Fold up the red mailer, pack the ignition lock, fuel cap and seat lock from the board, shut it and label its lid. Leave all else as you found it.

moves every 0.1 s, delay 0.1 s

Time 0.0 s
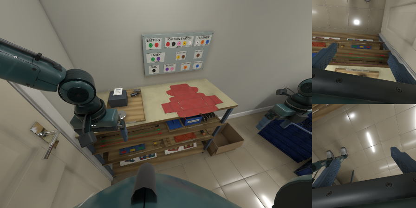C542 R634606323500600501600500507110e633549247 L459590295500600499400500493110e411484266

hold
R499501500
R496503501500499501500
R490506503501497502500
R484509506502494504500e499506503
R476513508502492506500e498509506
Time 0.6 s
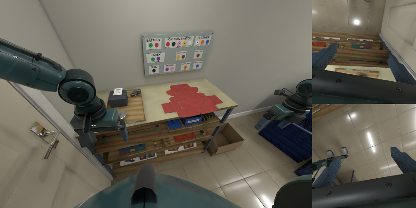C542 R632607323498600501600501509110e633550247 L459590295500600499400500493110e411484266

R468515511503489507500e497513508
R460516514504487508500e496514511
R451515516504485509500e495514513
R444513517505483510500e493515517
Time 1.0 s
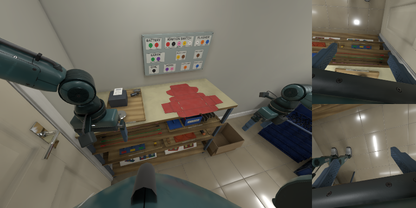C542 R618614328488599504596511524110e632555251 L459590295500600499400500493110e411484266

R437511517506480510500e491515521
R431508517507478510500e490512523
R427503516508477510500e488510527
R425498513508476509500e487506528
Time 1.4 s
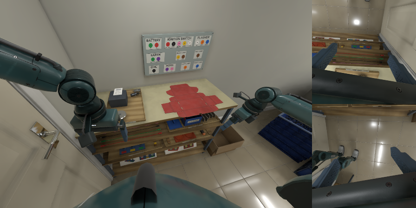C542 R591619335472596507583520552110e628561260 L459590295500600499400500493110e411484266

R424495508508475508500e485502531
R426492504508474507500e484497532
R431491500509475506500e483493532
R437490496509476504500e484489529
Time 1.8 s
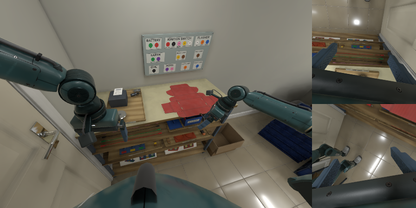C542 R559617339459591505555520581110e621563273 L459590295500600499400500493110e411484266

R444489492508477503500e483487528
R453490490507478501500e484484525
R461492489507480500500e485481522
R468494489506483499500e487482518
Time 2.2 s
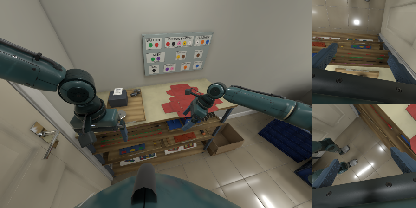C542 R534612336454589500522511597110e614557285 L459590295500600499400500493110e411484266

R475495490505485499500e487483516
R482497491504487499500e488484513
R487498493503491499500e493487508
R492499495503494499500e494490506
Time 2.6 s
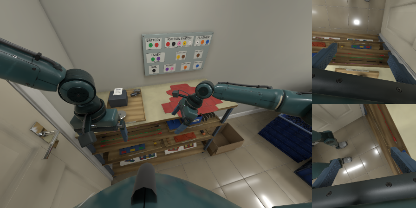C542 R522610332456590497499503600110e608549293 L459590295500600499400500493110e411484266

R495499497502496499500
hold
hold
hold
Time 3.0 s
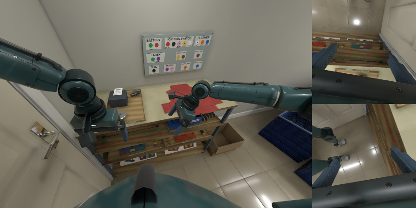C542 R520610331458591497492500600110e606547294 L459590295500600499400500493110e411484266

hold
B501498501
B503494502
B506490502
B508486503
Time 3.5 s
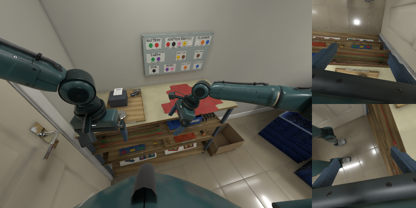C542 R520610331458591497493500600110e607547295 L459590295500600499400500493110e412484266

B510483504
B511480505
B513477506
B515474507
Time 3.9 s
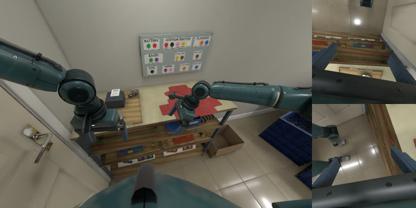C542 R520610331458591497493500600110e607547294 L459590295500600499400500493110e411484266

B516471508
B517469508
B519467509
B520465509
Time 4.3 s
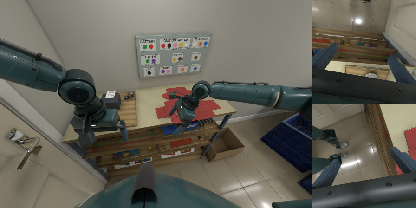C542 R520610331458591497493500600110e608547296 L459590295500600499400500493110e413484267

B521463510
B521463510
B521462510
B522461510
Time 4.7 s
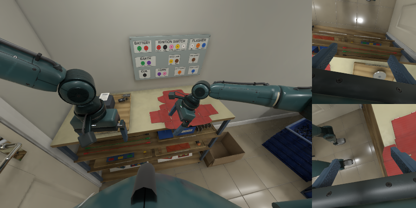C542 R520610331458591497493500600110e606547294 L459590295500600499400500493110e411484266

B522462510
B522462510
B521462510
B521463509
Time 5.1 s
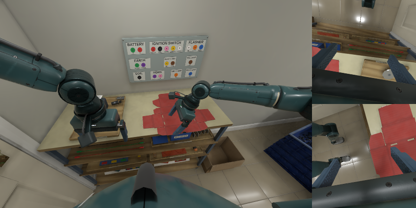C542 R520610331458591497493500600110e606547294 L459590295500600499400500493110e411484266

B520465509
B519466509
B518468509
B517471508
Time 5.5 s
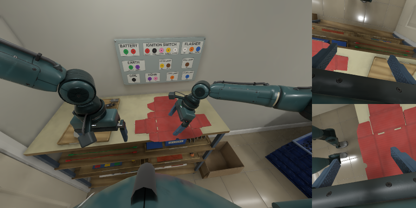C542 R520610331458591497493500600110e606547294 L459590295500600499400500493110e411484266

B515474507
B513476506
B511479505
B510482504
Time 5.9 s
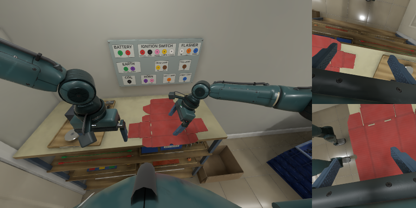C542 R520610331458591497493500600110e607547294 L459590295500600499400500493110e411484266

B508486504
B506489503
B504493502
hold
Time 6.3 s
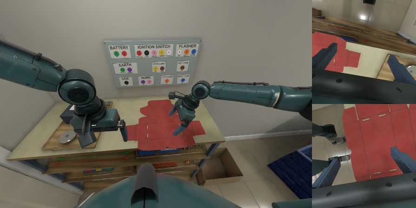C542 R520610331458591497493500600110e607547294 L459590295500600499400500493110e411484266

hold
hold
hold
hold
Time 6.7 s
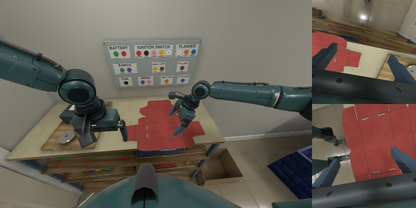C542 R520610331458591497493500600110e607547294 L459590295500600499400500493110e411484266

hold
hold
L502502506501504499460e493507505
L504504513503508498460e487515510
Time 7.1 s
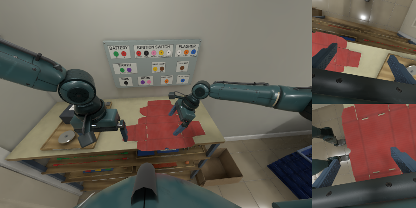C542 R520610331458591497493500600110e607547294 L459590295500600499400500493110e411484266

L505506520504512496460e483520513
L506507525505515495460e482523514
L507507526506517496460e483526515
L507507526506517496466e484527514
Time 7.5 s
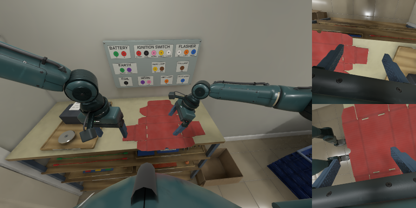C542 R520610331458591497493500600110e607547294 L461592303506600504401505510079e405492272

L507507526506517495500e484527512
L507507526506516495500e486528511
L508507526506516495500e487529511
L508507526506516495500e489528510
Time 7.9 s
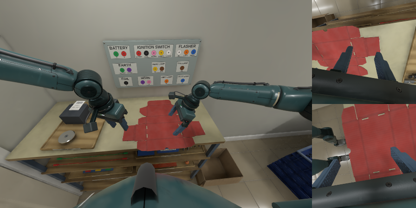C542 R520610331458591497493500600110e607547294 L464595313514599510406510533048e398504277

L507507525506516495500
L507507525506516495500
L508506525506517495500
L508506525506517495500
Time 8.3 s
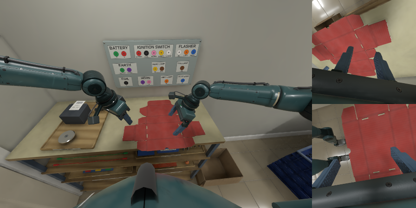C542 R520610331458591497493500600110e607547294 L468598325525596514419513558045e395514282

L508507525506516495500
L508507525506516495500
L508507524506517495500
L508506524506517495500
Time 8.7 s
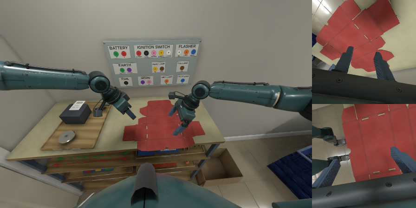C542 R520610331458591497493500600110e607547294 L471601336536592514437512577045e395523285

L508506524506517495500e507519510
L508507524506517495500
L507507524506516495500
L507507524506516496500
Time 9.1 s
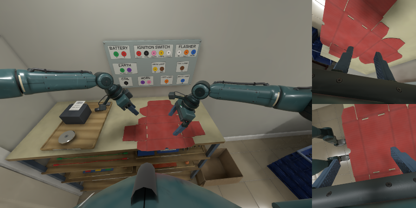C542 R520610331458591497493500600110e606547294 L475604347546588512460509591045e398533290

L507506525506517496500
L508506523506517495500
L507505519505513496500
L505504514504510497500
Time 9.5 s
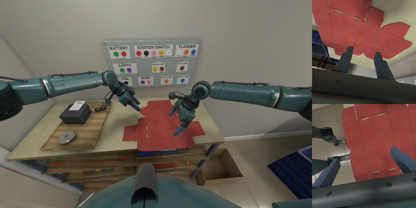C542 R520610331458591497493500600110e606547294 L478607357554584506484504599045e405544295

L502502508503506498500
hold
hold
hold
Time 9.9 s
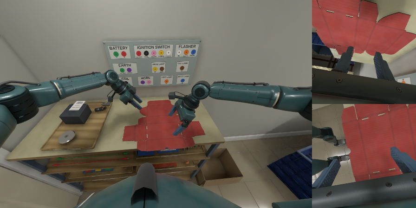C542 R520610331458591497493500600110e606547294 L479608361557582504493500600045e408547296

R496511504500500500460 L500500500500500500460
R492524508500500500460 L500500500500500500460
R488536512500500500460 L500500500500500500460
R485542515500499500460 L500500500500500500466
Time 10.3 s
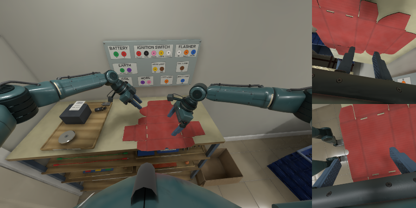C542 R519613332458591497493500600106e604549296 L479608361557582504493500600038e408547297

R485543515500499500460
R488539512500500500463e478518510
R492530508
R496521504
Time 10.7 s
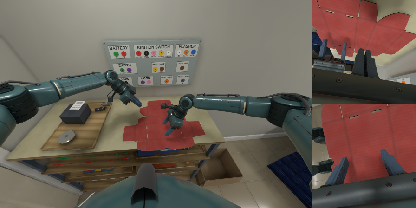C542 R512633338458591496492501600065e594558301 L479608361557582504493500600000e408547296

R498514502
R499509502
R499505501
R500505500
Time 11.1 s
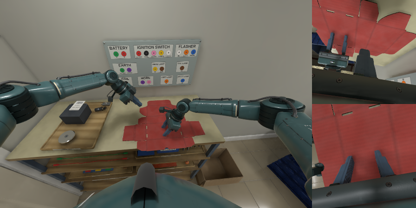C542 R511639340458591497492500600046e591562302 L479608361557582504493500600000e408547297

hold
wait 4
L500500502
hold
hold
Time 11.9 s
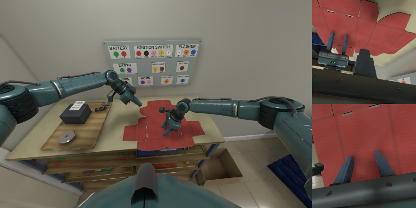C542 R511639340458591497492500600046e591562302 L479608361557582504493500600000e408547297

L500501501
hold
R500505497
R501505492
R501505483 L502507502
R502505475 L507518503500499500500e510507505
R503505474 L513531506e518515507
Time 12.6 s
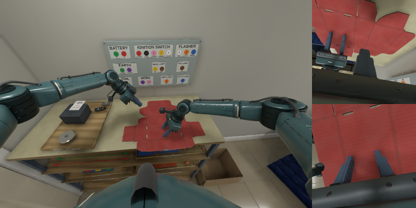C542 R511639337458590497492499600046e593561301 L479609362557582504493500600000e409548297

R503505479 L516541509e526523508
R502505485 L517546509
R501505491 L515543508
R505498488501500498500 L510535506
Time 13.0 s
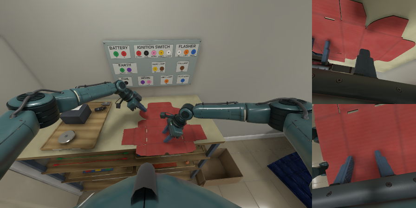C542 R512639330457590497492500600046e597561299 L486625365558582504493500600000e419557300

R511486477503500495500 L505526505
R516481470506501491500 L502518502
R518490466508502487500e511483496 L501512501
R519499465509502485500e503488500 L500508501
